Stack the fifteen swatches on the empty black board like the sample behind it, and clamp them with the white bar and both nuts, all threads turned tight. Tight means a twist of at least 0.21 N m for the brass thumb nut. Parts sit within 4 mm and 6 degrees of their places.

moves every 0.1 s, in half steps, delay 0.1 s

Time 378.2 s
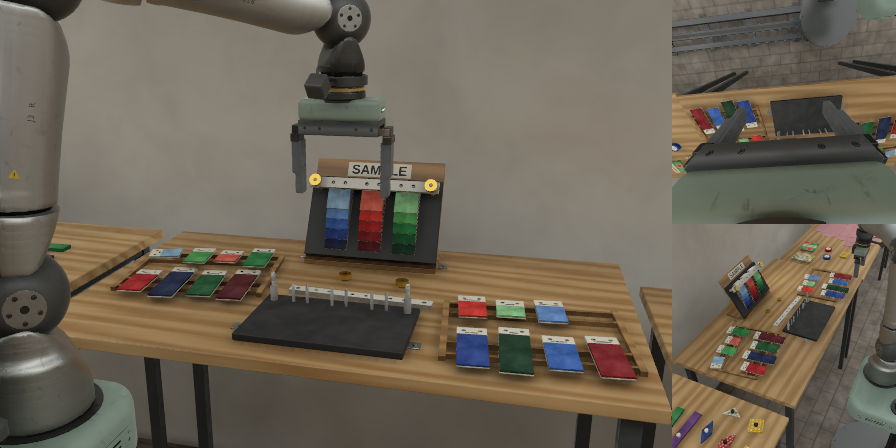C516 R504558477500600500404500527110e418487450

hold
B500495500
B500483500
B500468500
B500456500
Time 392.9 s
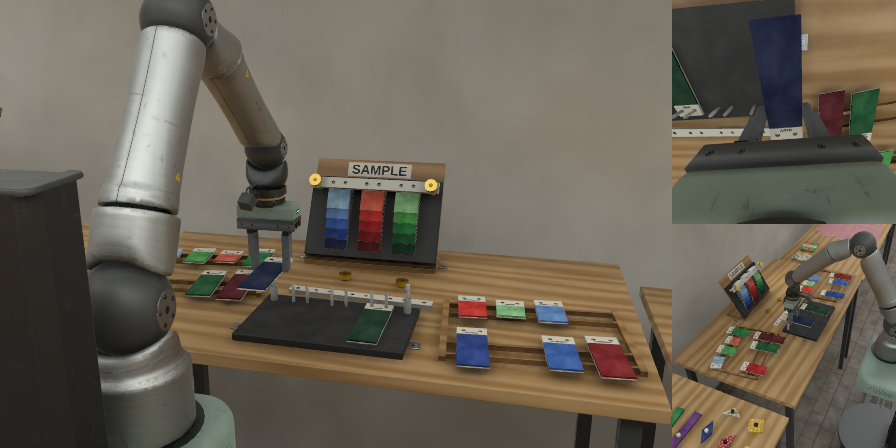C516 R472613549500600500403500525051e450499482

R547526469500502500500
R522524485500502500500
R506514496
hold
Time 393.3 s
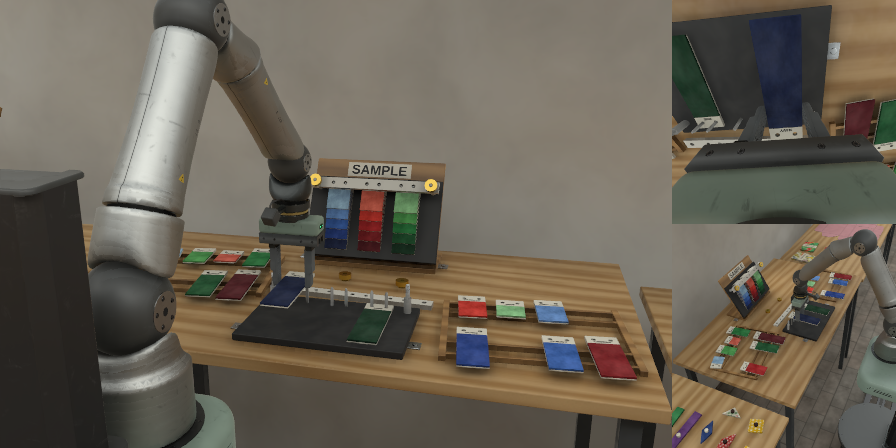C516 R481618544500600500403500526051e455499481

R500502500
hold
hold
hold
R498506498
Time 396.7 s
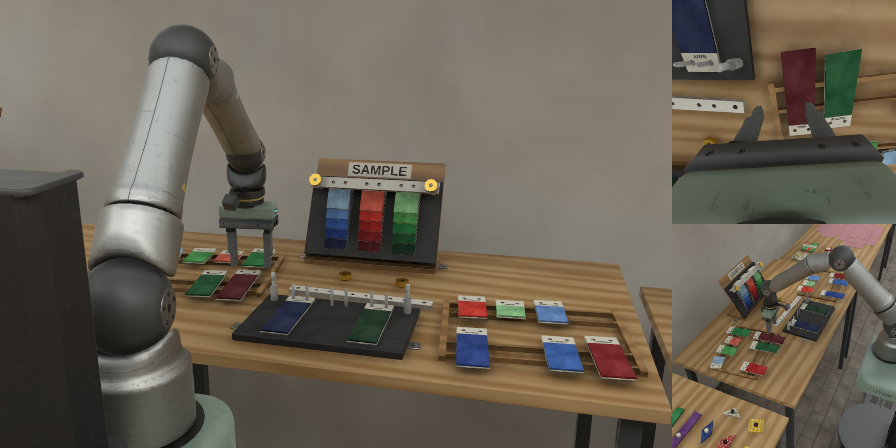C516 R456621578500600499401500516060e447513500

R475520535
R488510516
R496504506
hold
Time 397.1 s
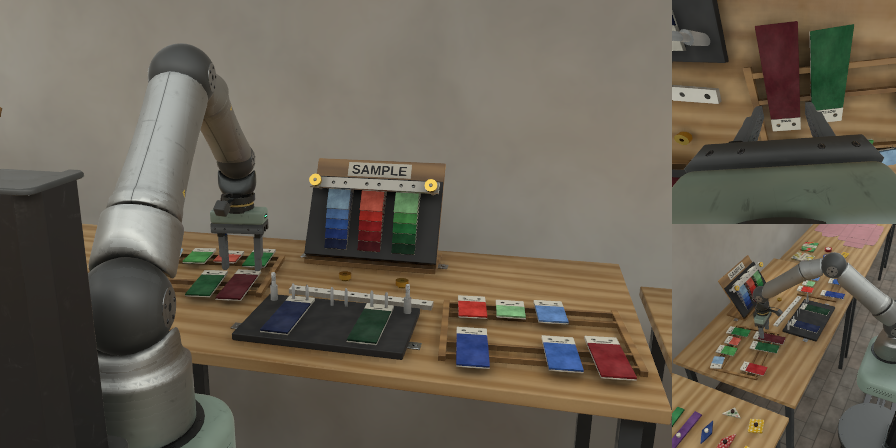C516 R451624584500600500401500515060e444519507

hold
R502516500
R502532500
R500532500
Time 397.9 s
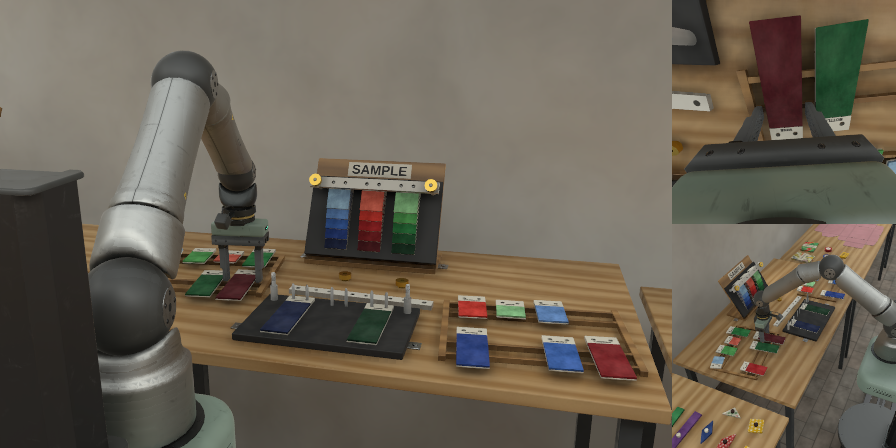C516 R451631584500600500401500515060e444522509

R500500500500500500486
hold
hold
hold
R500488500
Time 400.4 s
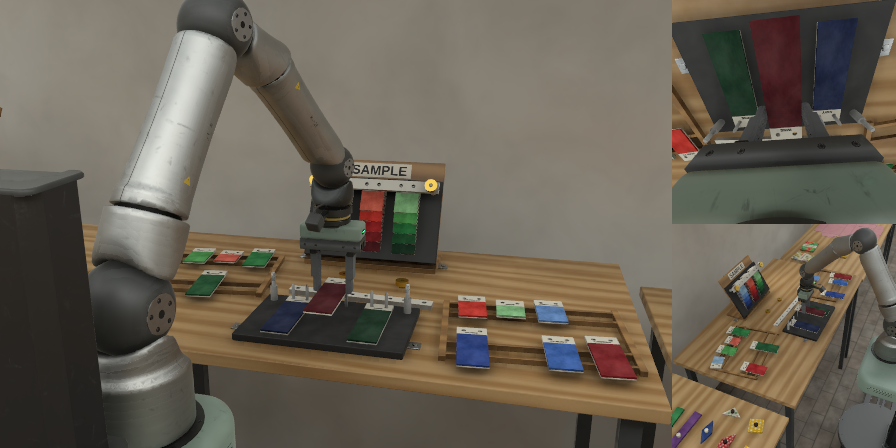C516 R500619538500600500403500526050e462501480

hold
hold
R498500500
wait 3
R500506500
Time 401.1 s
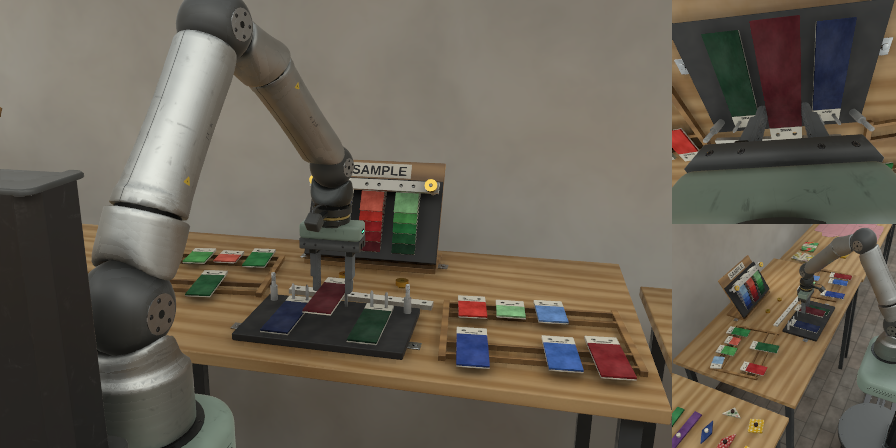C516 R499619538500600500404500526050e462501480

R498512500
R498516498
R500518498
R502524500
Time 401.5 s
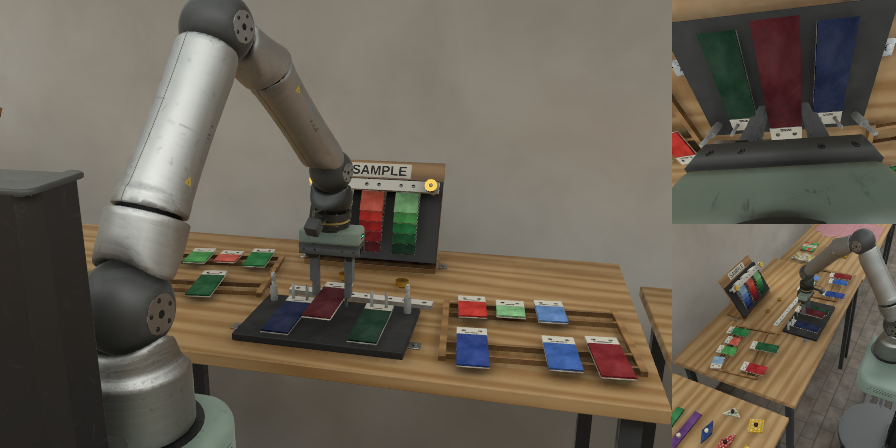C516 R499621538500600500404500526050e463502481

R498530500498500500500
R498532500
R500532500
R500522500
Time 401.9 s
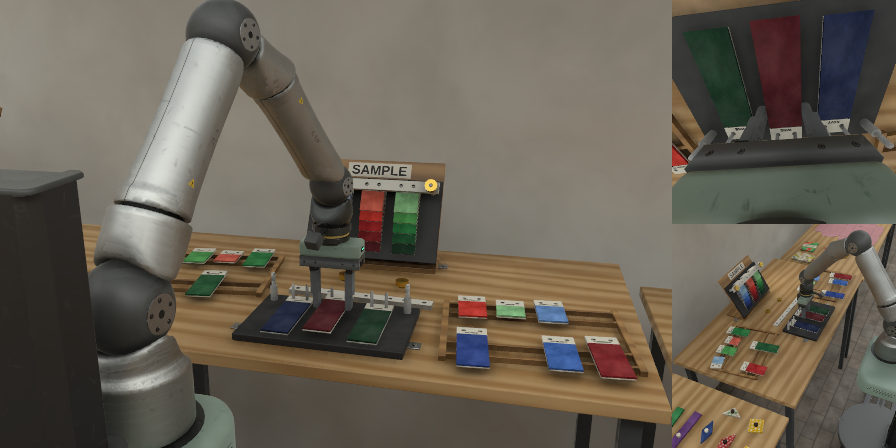C516 R499628538500600499404500527050e464504485

R500510500
hold
hold
R500502500500500500510
hold
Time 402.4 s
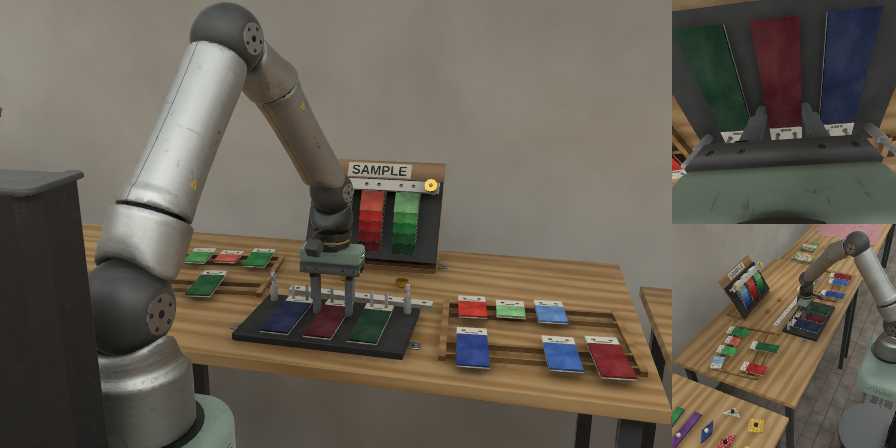C516 R499630538500600500404500527050e465506486

hold
hold
R500488500
R500468500
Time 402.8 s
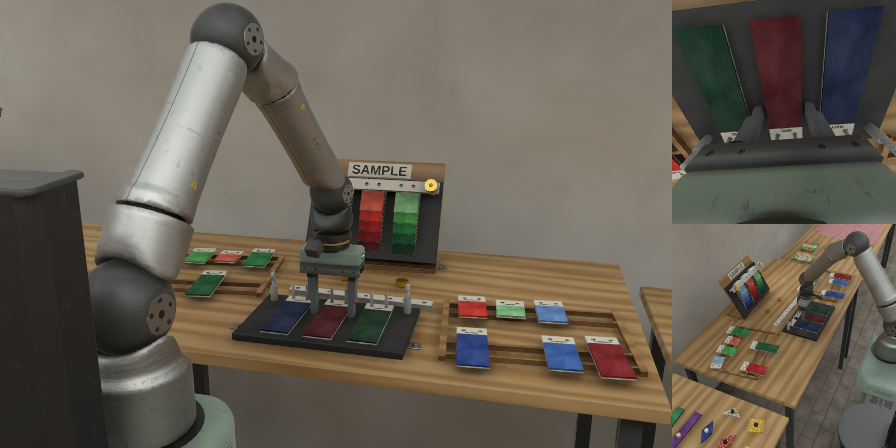C516 R499630538500600500404500527060e465506486

R518466491
R549482474500498500500
R575494462500496500500
R583498455500496500500
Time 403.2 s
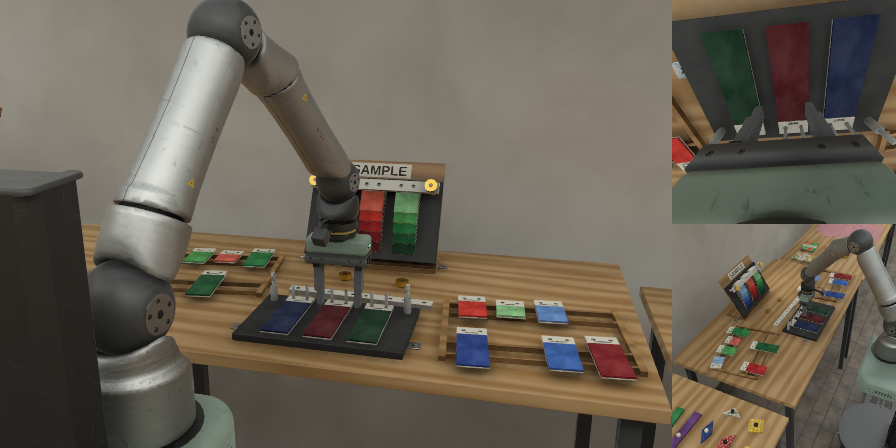C516 R504625536500600500403500526060e466504483

R585500455500496500500
R585500455500496500500
R585500455500496500500
R585500455500496500500
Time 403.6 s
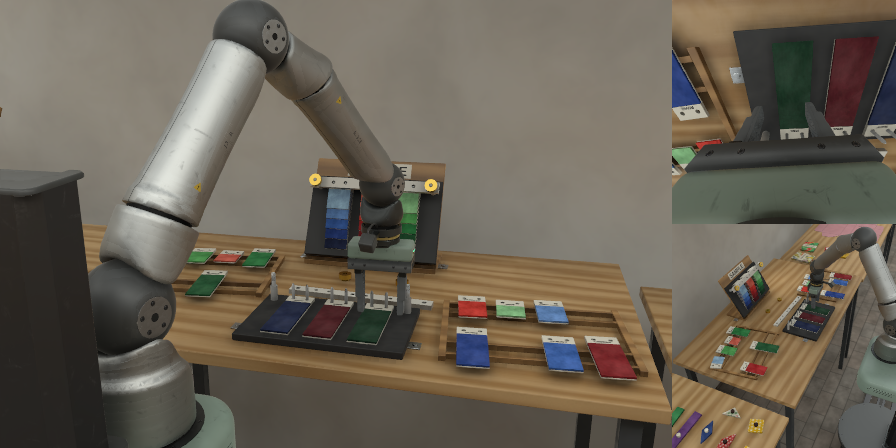C516 R523624526500600500403500523060e475505479

R585500457500496500500
R585500455500494498500
R581500457
R579500458500498500500
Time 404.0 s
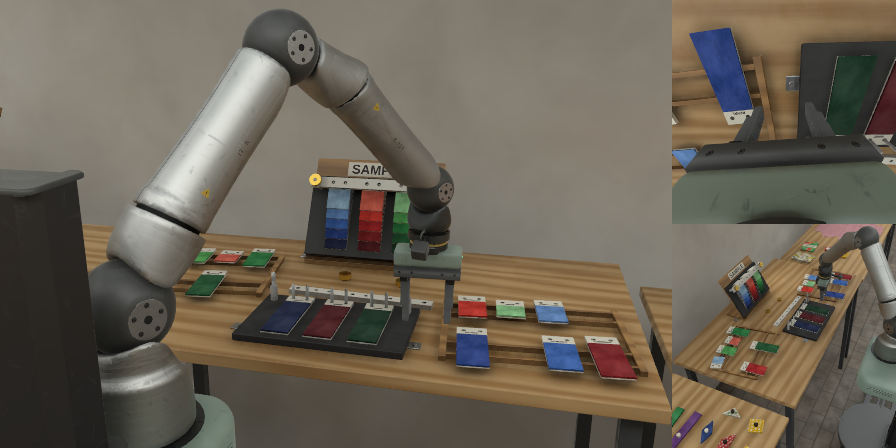C516 R542624516500600500402500519060e485509475

R567500466500498500500
R545500477
R526500487
R512502494
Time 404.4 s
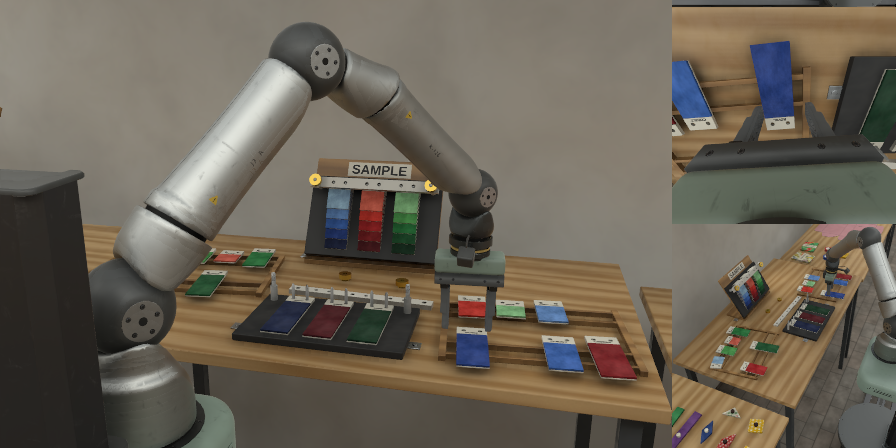C516 R557624509500600500402500518060e493513472

R504500498
hold
hold
hold
R500516500500498500500
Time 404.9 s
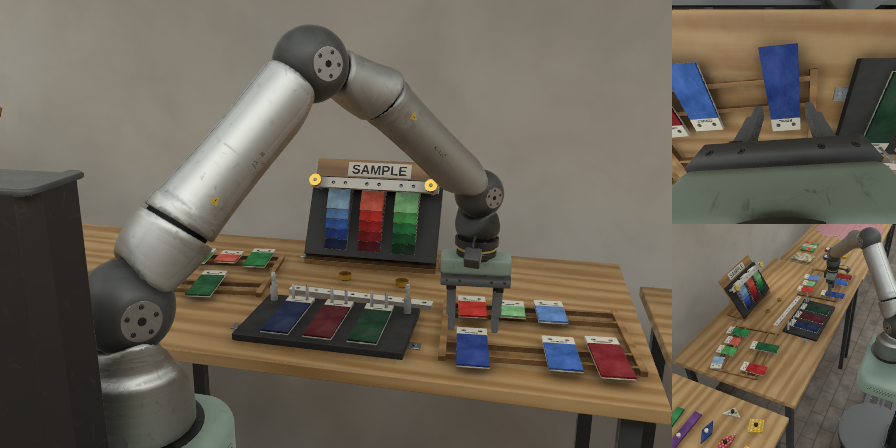C516 R558624508500600500402500518060e494513472

R500532500
R500532500
R498520502
R498512500
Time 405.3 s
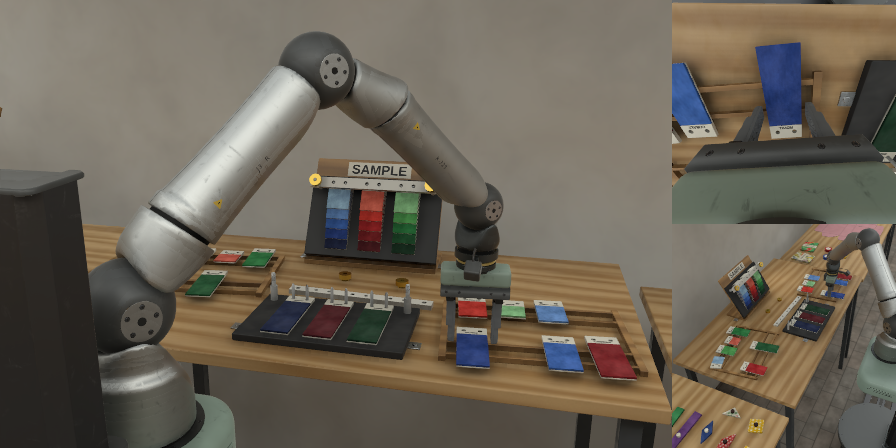C516 R558630508500600500401500517060e496515473

hold
hold
R502500500500500500486
hold
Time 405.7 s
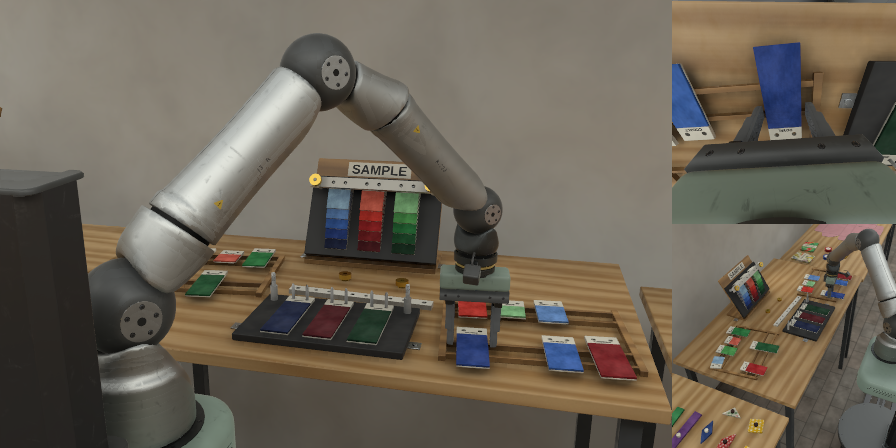C516 R558631508500600500401500517060e496516474

R500500500
hold
R500496502
R500478500
R494458502
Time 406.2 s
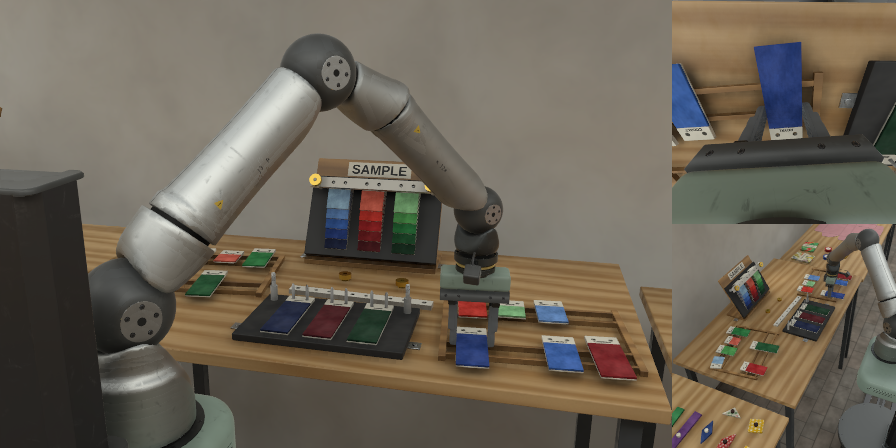C516 R558631508500600500401500517051e496516474

R464458515
R431468532500502500500
R415472541
R413472541500502500500
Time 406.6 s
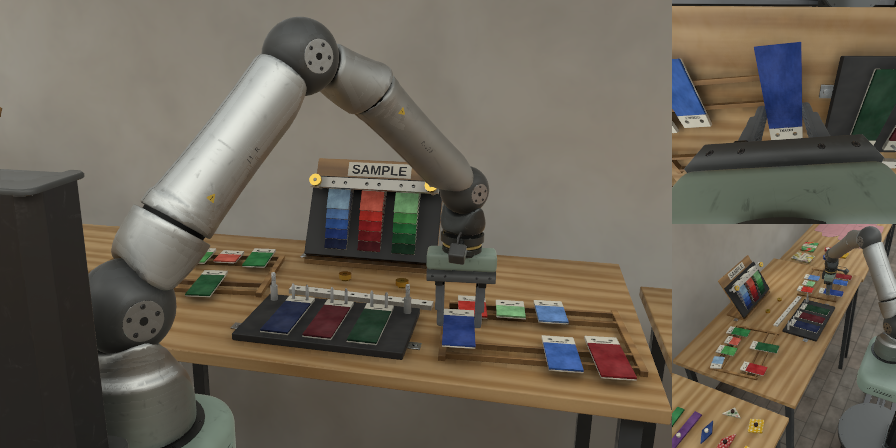C516 R550622512500600500402500517051e489510473

R413472541500504502500
R411472541500504502500
R411478541500504500500
R409484541500504500500
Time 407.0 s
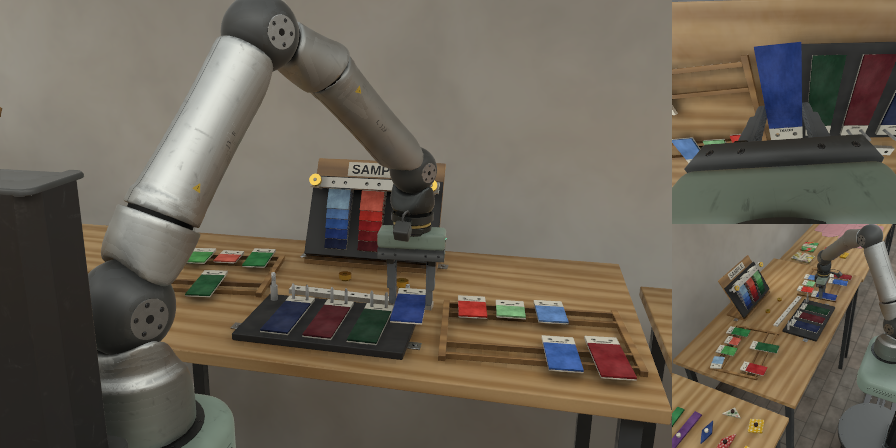C516 R531616520500600500402500520051e476503473

R409492541
R409498543500504500500
R409506543
R409512543500504502500
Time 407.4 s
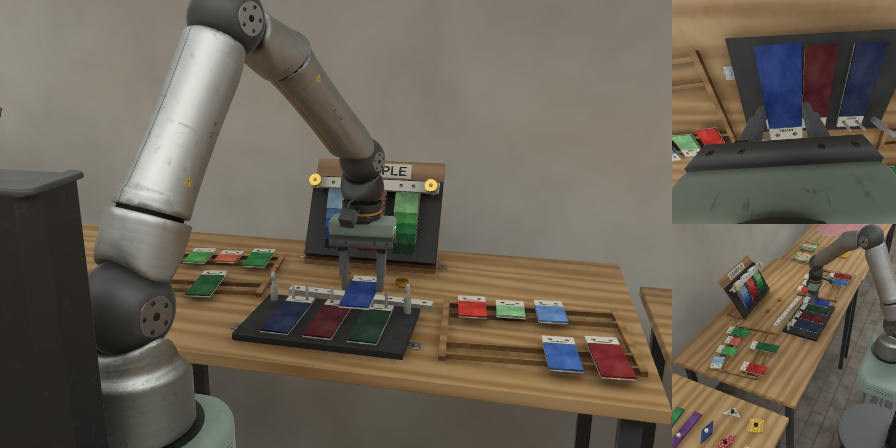C516 R510614529501600500403501523051e466499474

R411514541
R413514541500502500500
R423512534500502500500
R439510528
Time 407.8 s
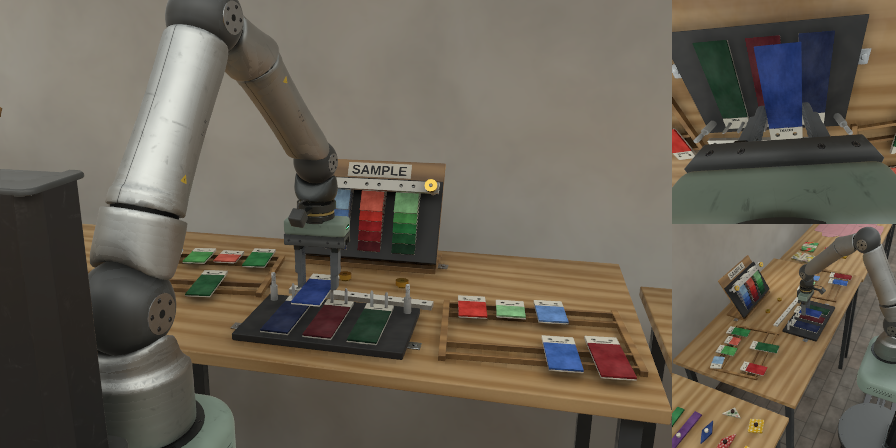C516 R490617539500600500403500525051e458499478

R463506517
R480504511
R492502504
R498500502
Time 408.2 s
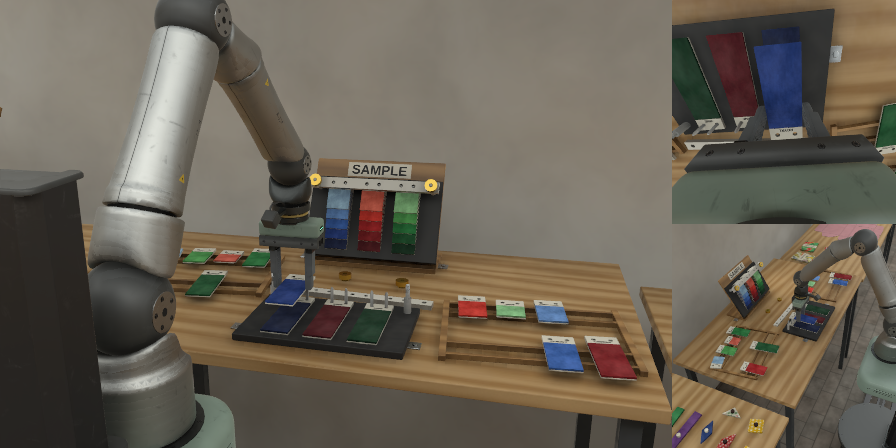C516 R481619543500600500403500525051e455499480

hold
hold
R500506500500502500500
R500512500
R502516502
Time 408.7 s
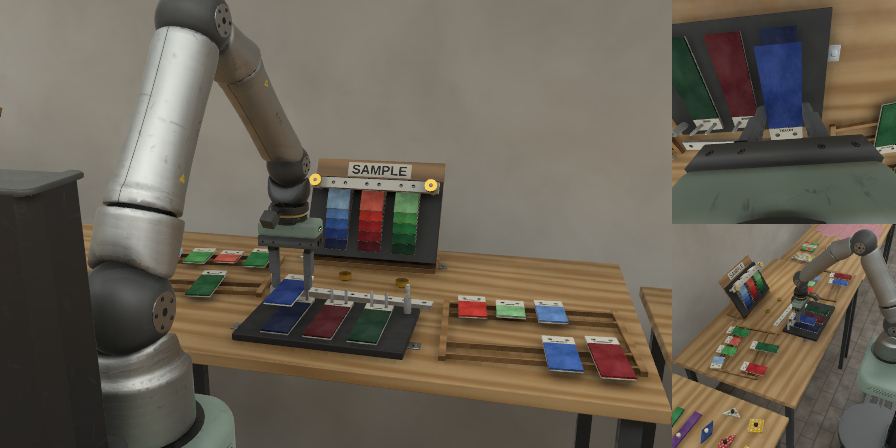C516 R480619543500600500403500526051e455500481

R502518500
R500520500
R498524500
R500526500
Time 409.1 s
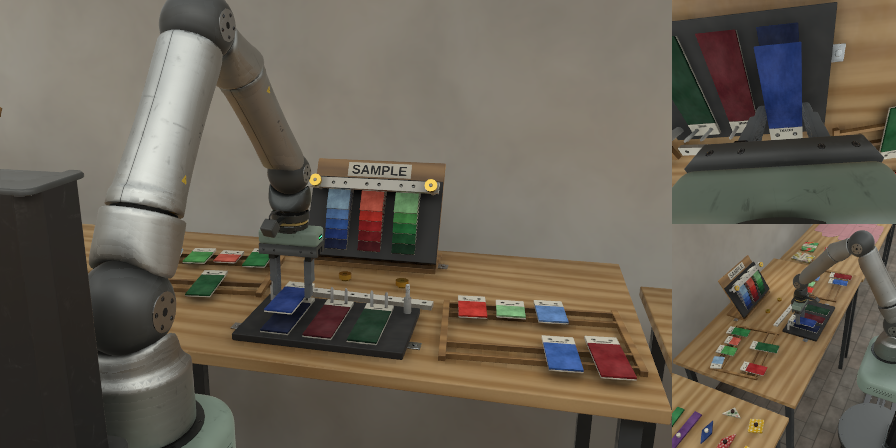C516 R481623543500600500403500526051e456501483

R500526500
R500518500
R500508500
R500502500
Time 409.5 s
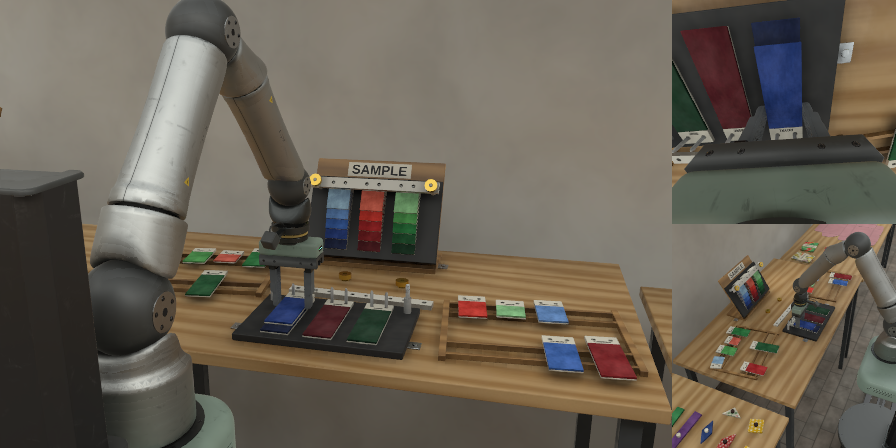C516 R480628543500600500403500526051e457503486

hold
hold
R500502500500500500510
R500502500500500500509
hold
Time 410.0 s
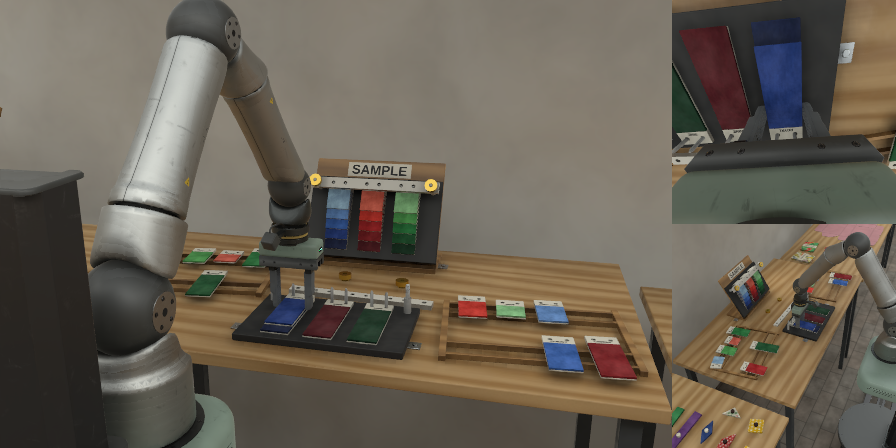C516 R480629543500600500403500526062e457504486

hold
R500488500
R500468500
R488452510
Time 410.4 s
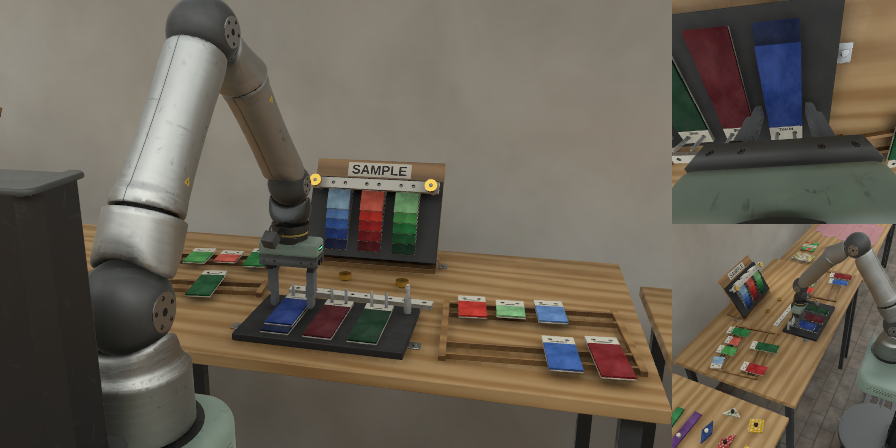C516 R480627543500600500403500526060e457503486

R469444529500498500500
R449452546500494500500
R436468556500494500500
R430484560500494500500
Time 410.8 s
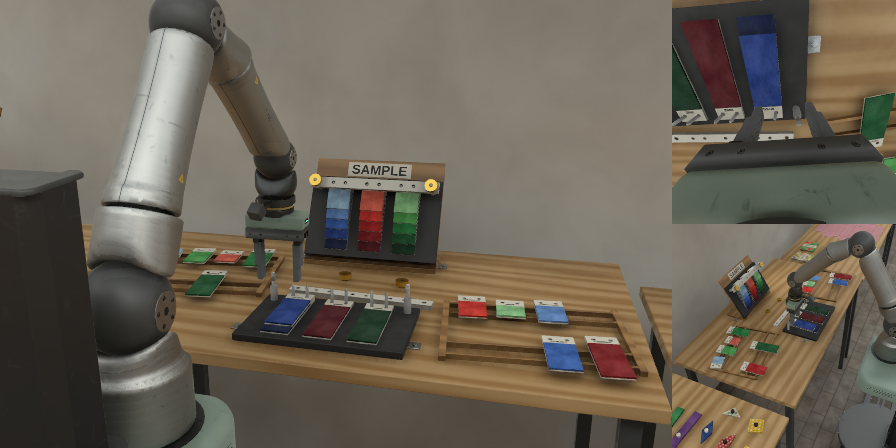C516 R472616550500600500403500524060e453500483

R428494564500492500500
R426500564500492500500
R428506564500492500500
R428510562502492500500
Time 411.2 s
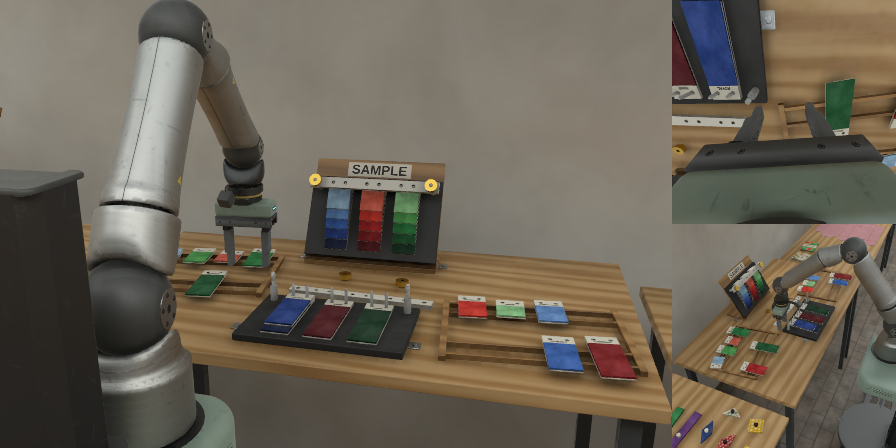C516 R456615564500600499402500518060e447504490

R430518562502492500500
R432526560500492500500
R438534556500494500500
R449534544
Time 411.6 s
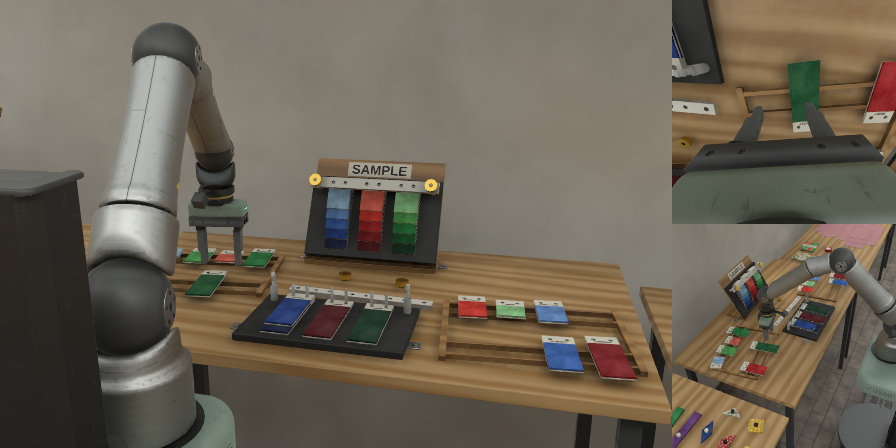C516 R440619578500600499401501512060e441512500

R465526531502498500500
R481516519
R492508506500498502500
R498502502
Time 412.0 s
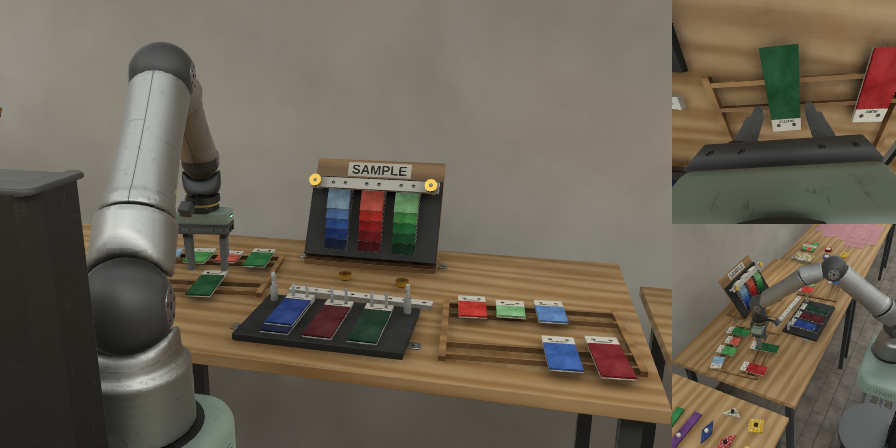C516 R433624584501600500401501511060e437519506

hold
R500500500
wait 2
R500516500
R502530500
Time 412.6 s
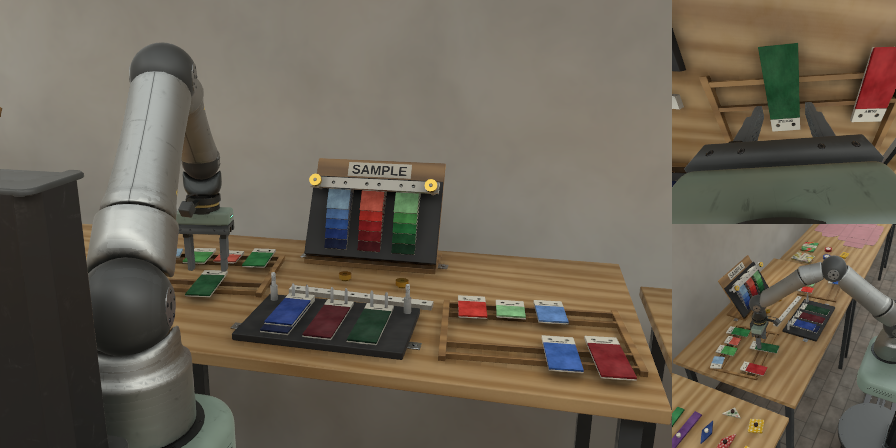C516 R433624584500600500401500510060e437519506

R502530500500500498500
R500520500
R498512500
hold
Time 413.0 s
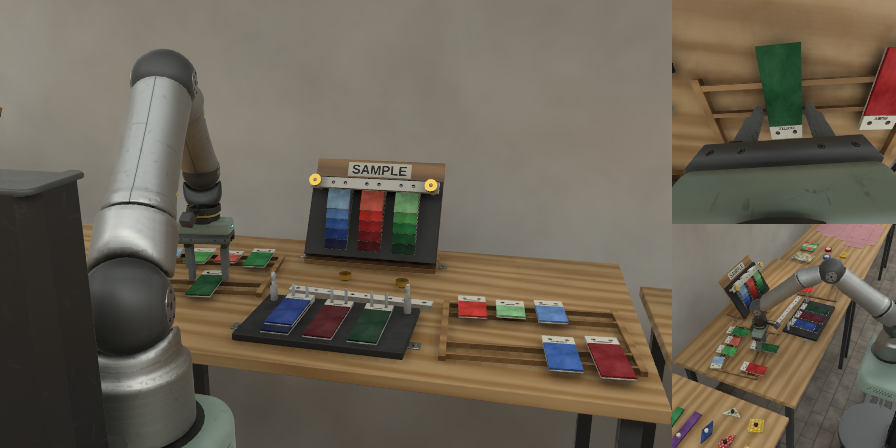C516 R433630584501600500401501510060e437522508

hold
R500500500500500500486
hold
hold
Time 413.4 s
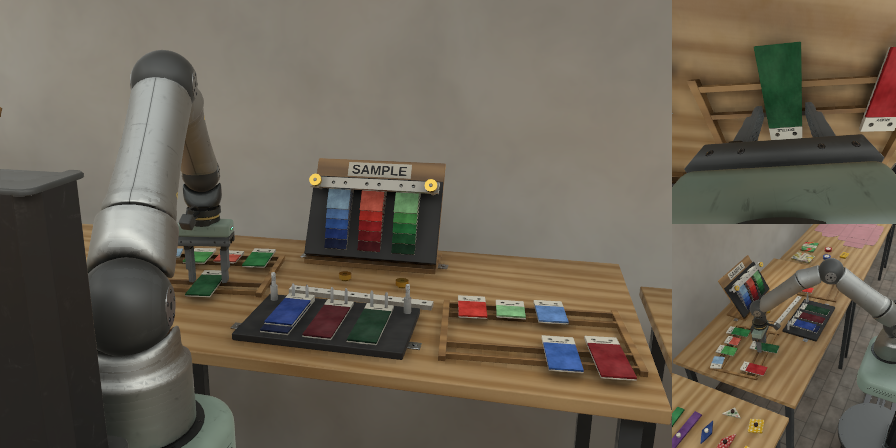C516 R433631584501600500401501510060e437522509

hold
R500496500
R500478500
R506458496
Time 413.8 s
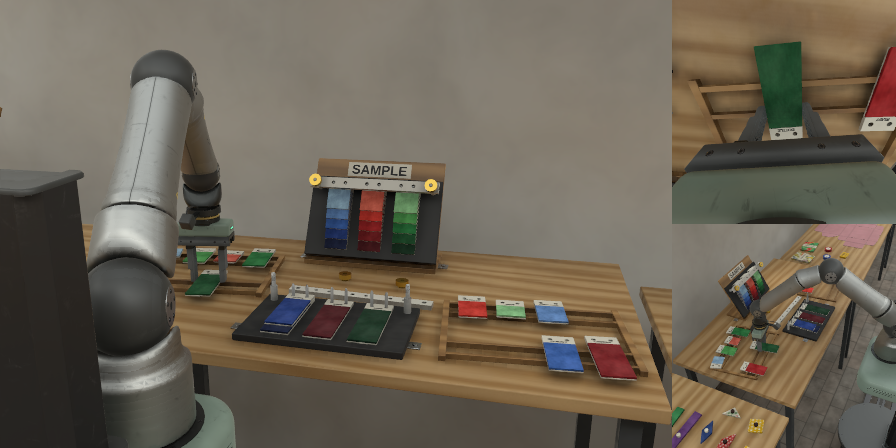C516 R433630584501600500401501510051e437522509

R535458479500502500500
R565466460
R580468449500504502500
R582468447500504500500
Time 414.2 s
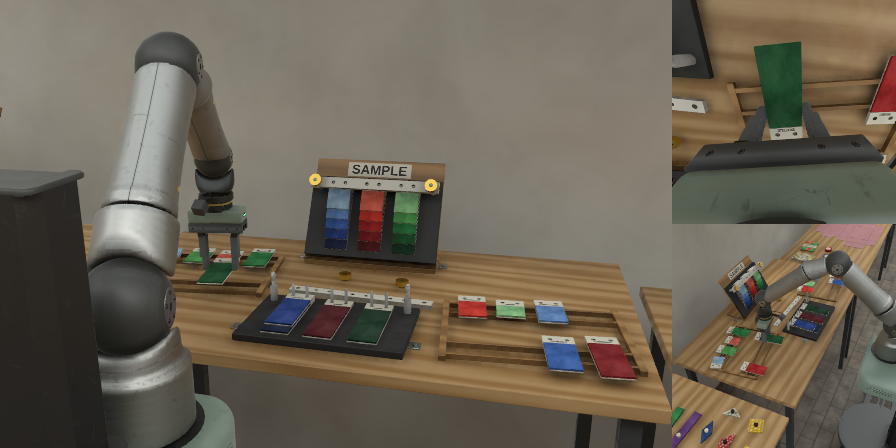C516 R443621578500600500401500512051e440515503

R584470447500504500500
R584470447498506500500
R584472447498506500500
R584474449500506500500
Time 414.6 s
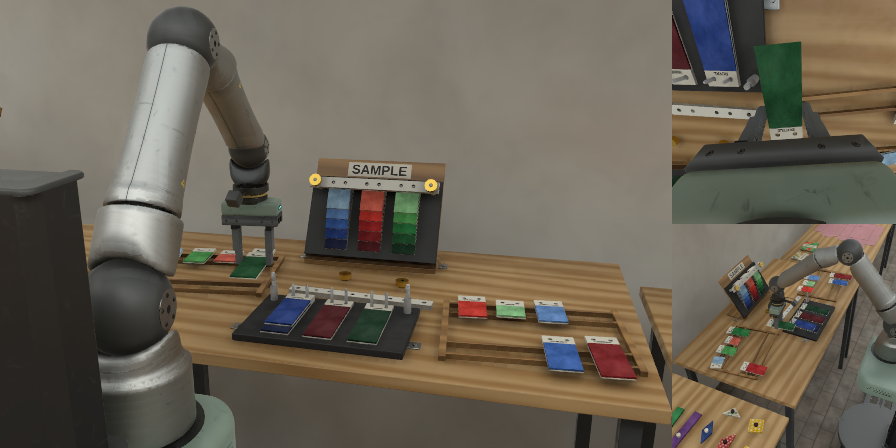C516 R462615566500600500401500516051e448507493

R586482447500506500500
R586490445498506500500
R586502447498506498500
R588510447500506498500
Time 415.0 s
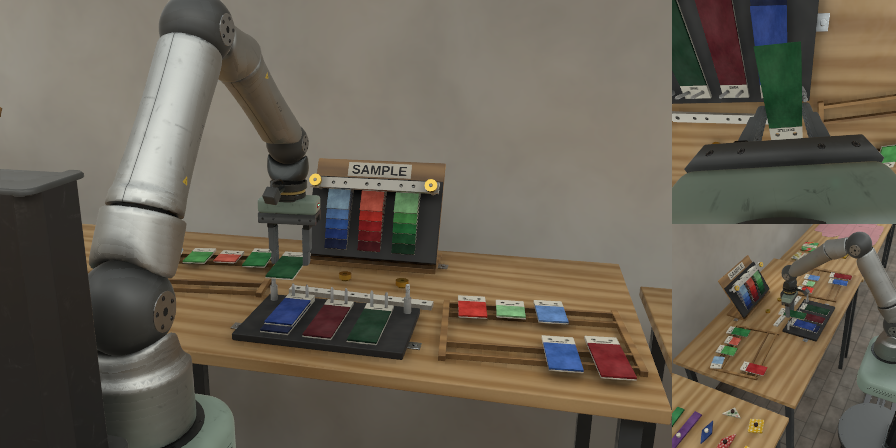C516 R482611555500600500402500520051e455502485

R588514447500504500500
R586516445500504500500
R586518447500506500500
R584518449
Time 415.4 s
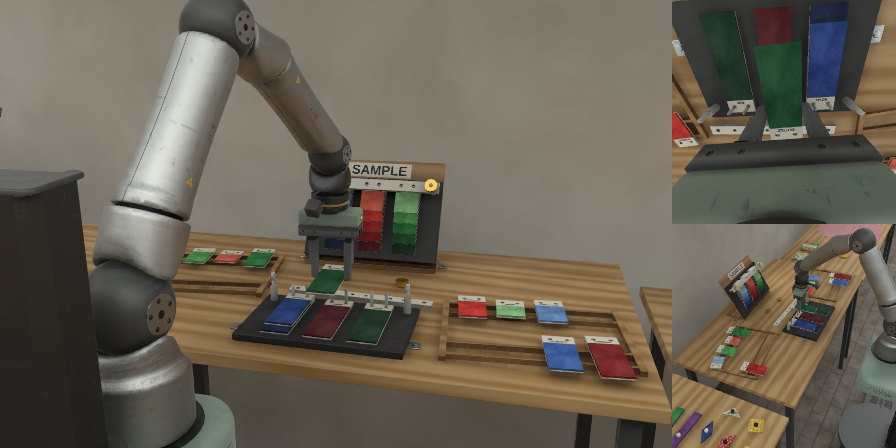C516 R501615543500600500403500524051e463502481

R575516454500502500500
R559512462500502498500
R537506477500502498500
R520504489
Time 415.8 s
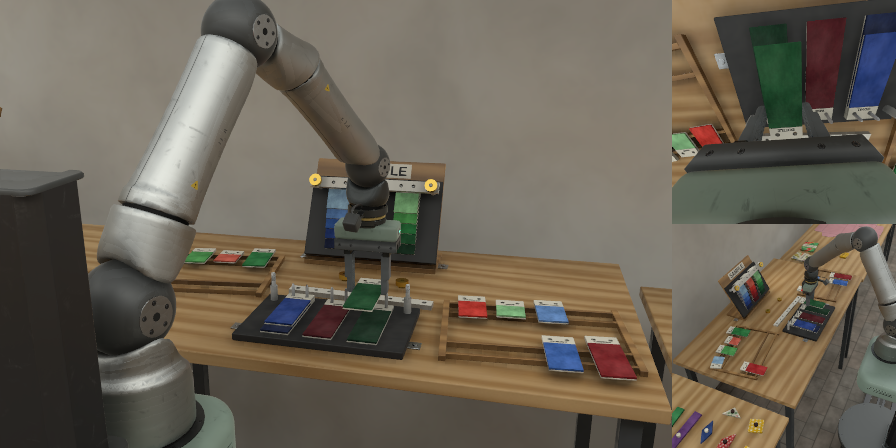C516 R516618534501600500403500526051e470503479

R510502494
hold
hold
hold
R500508502
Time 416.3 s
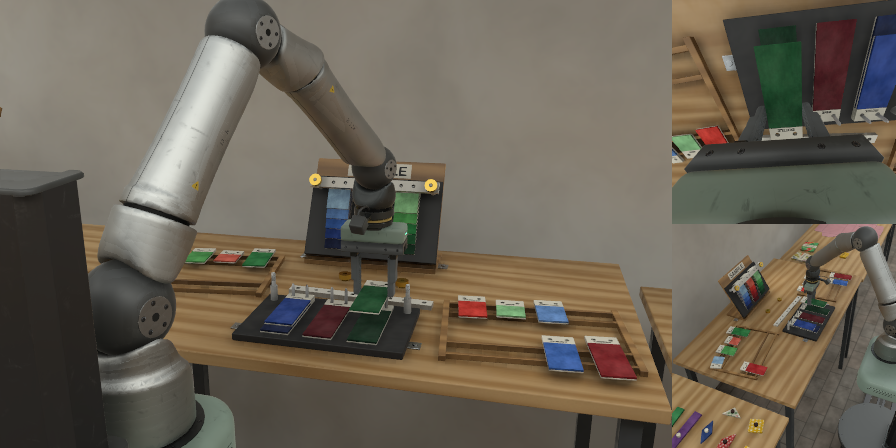C516 R518618533501600500404501526051e472503479

R500514502500500502500
R500516502
R500516500
R500520500
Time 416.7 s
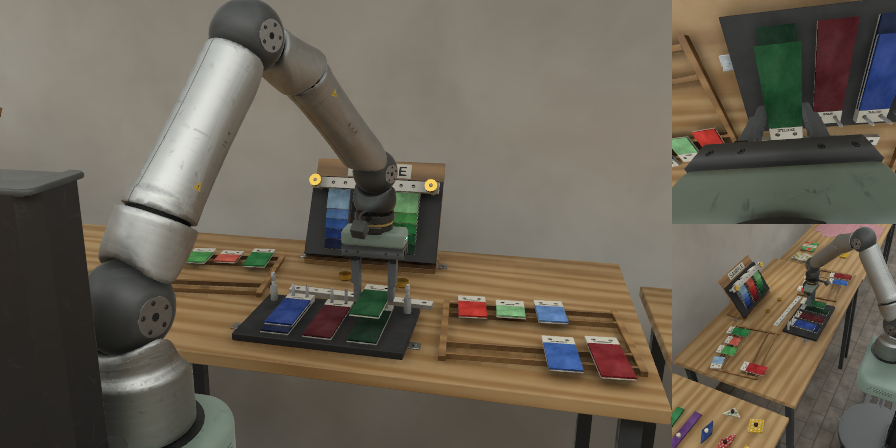C516 R518621533500600500404500526051e473505480

R500526500
R500528500
R500524498
R500516500
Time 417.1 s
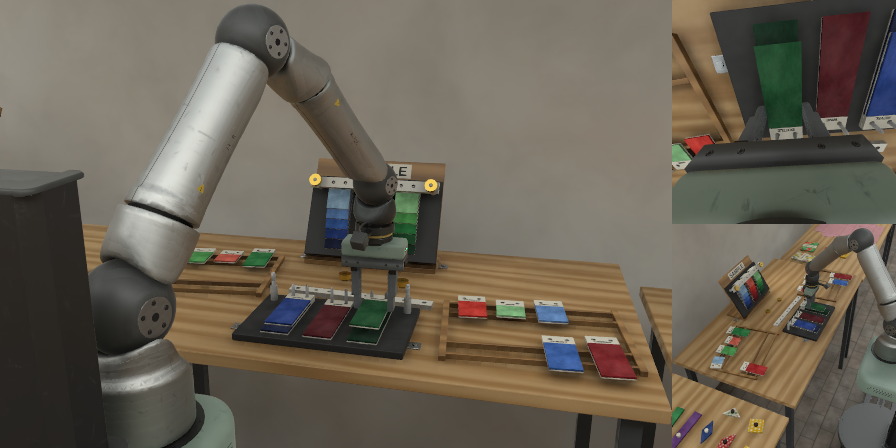C516 R518626533500600500404500526051e474507482

R500508500
R500504500
hold
hold
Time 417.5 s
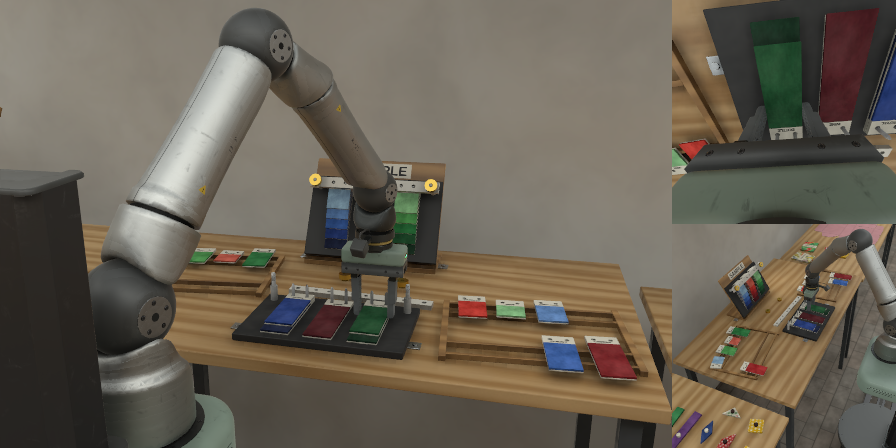C516 R518628533500600500404500526051e475508483

R500500500500500500510
R500500500500500500509
hold
hold
R500490500
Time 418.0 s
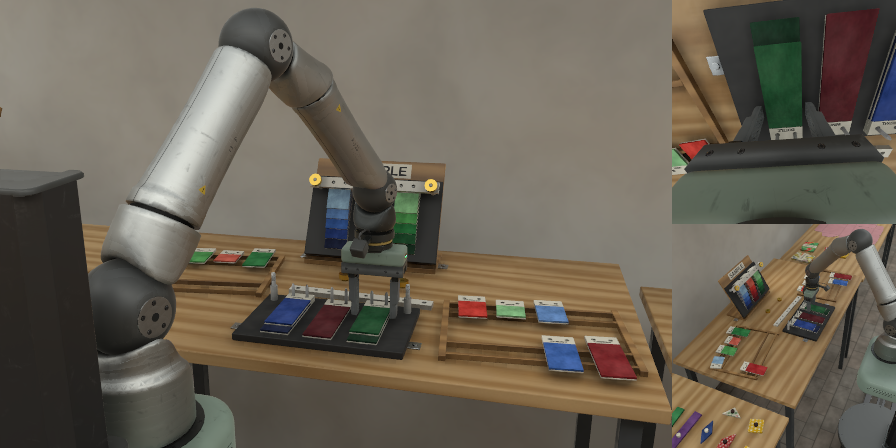C516 R518628533500600500404500526060e475508483

R500470500
R522464491
R561478476500498500500
R591490465
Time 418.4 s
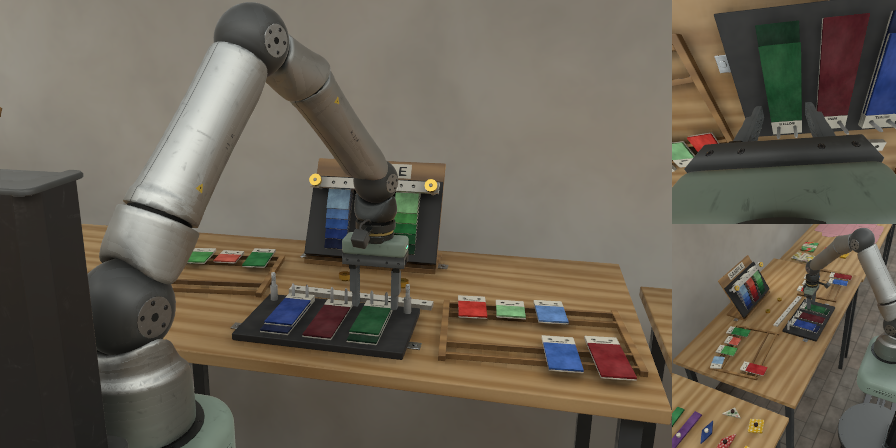C516 R520623532500600500403500526060e474506481

R599492463502498500500
R599492461504496498500
R601492461
R599494461502496500500
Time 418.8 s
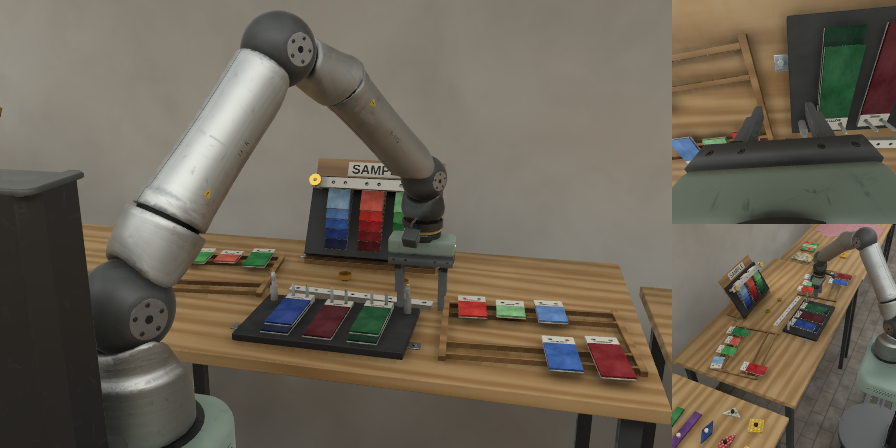C516 R541621524500600502403500524060e485509477

R601494463502496500500
R601496463504496498500
R599502463504496498500
R599506461
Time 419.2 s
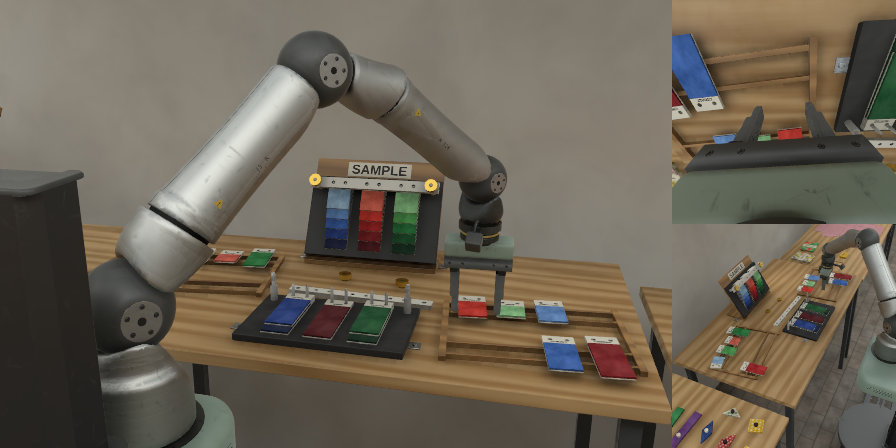C516 R564620516501600504402500521060e497516473

R601508461502496498500
R601510461504496498500
R599510461504496500500
R597510463
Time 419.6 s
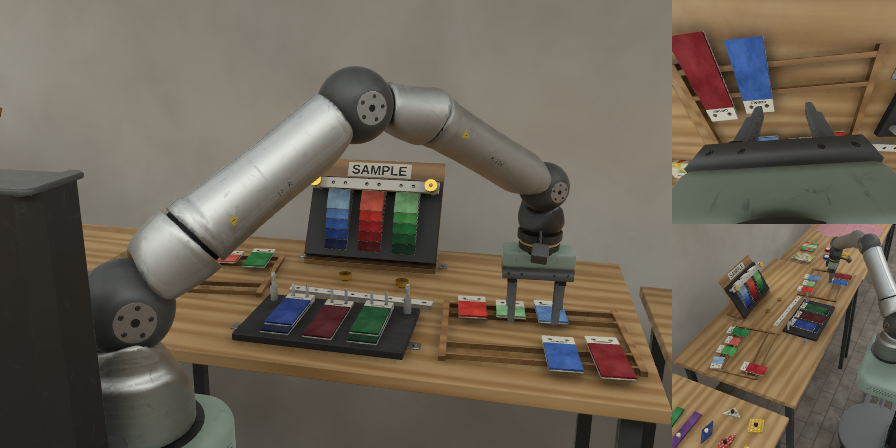C516 R586621508501600506402500518060e510528469

R597510465502498498500
R583508469502498498500
R561506476
R536504487
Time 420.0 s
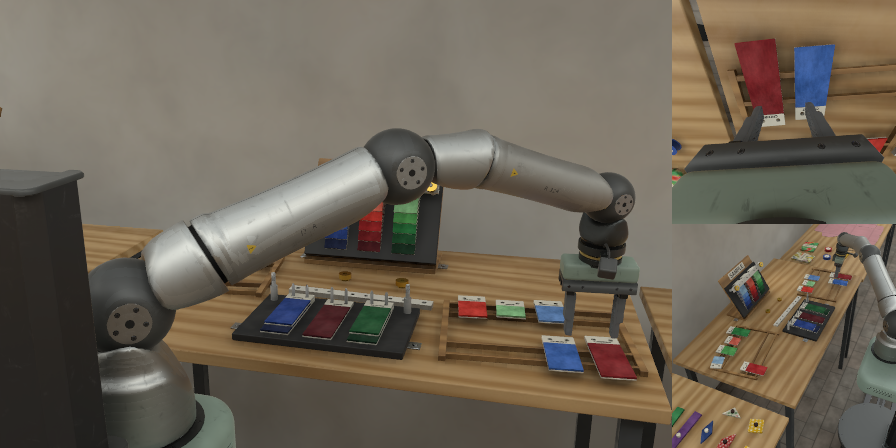C516 R607624500500600507401499516060e523548465

R516502496
hold
hold
R502516502502498498500
